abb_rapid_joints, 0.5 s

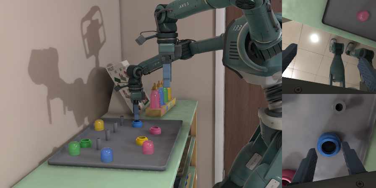R joints 78 34 -97 74 -96 74 -151, 543 -211 55, 1 0 -100, 21 -98 0, 45. L joints -31 123 39 121 116 -79 48, 367 273 294, 0 0 -100, 0 -100 0, 110. Torso joints 388. Base. Camera 309 1414 468, 12 -97 -19, -99 -12 -3
T_ROB_R: MoveAbsJ [78.3,34.3,-97.0,74.2,-96.1,73.8,-151.0], vmax, fine, tool0;
T_ROB_R: g_MoveTo 45.0;
T_ROB_L: MoveAbsJ [-30.6,123.2,39.3,121.2,116.3,-79.0,48.1], vmax, fine, tool0;
T_ROB_L: g_MoveTo 110.0;
Set_torso [388.0];
Set_base [0.0,0.0,0.0];

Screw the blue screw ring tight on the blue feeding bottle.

T_ROB_R: MoveAbsJ [76.3,33.8,-97.6,73.5,-97.2,71.7,-150.7], vmax, fine, tool0;
Set_base [0.0,0.2,0.0];
